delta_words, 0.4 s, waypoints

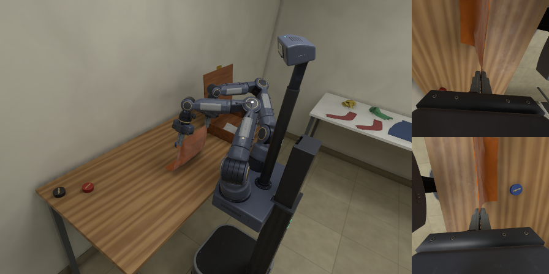R 88 776 1306, -8 99 -11, -83 -1 56, 2. L -59 777 1094, -14 97 -20, 82 0 -57, 2. Base. Camera 1006, 6 55 83, 99 -11 0

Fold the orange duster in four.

R right 23 down 20 near 15 tipaway 0 close 2 L right 23 down 19 near 16 ccw 1 close 2 B500499500
